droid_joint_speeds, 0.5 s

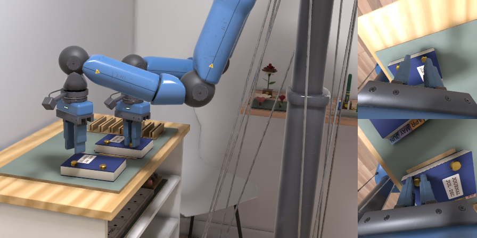R joints -50 18 80 0 -98 160, 382 143 916, 0 0 -100, 94 -35 0, 16. L joints 19 12 97 0 -109 -142, 479 354 962, 0 0 -100, 84 -55 0, 30. Torso joints 800. Base. Camera 11 1573 1412, 16 -95 -27, -98 -17 4

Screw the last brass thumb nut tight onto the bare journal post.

[0.00, 0.00, 0.00, 0.00, -0.01, 0.06, 0.71, 0.00, 0.00, 0.00, 0.00, 0.00, 0.00, 0.68, 0.000, 0.000, 0.000, 0.000]
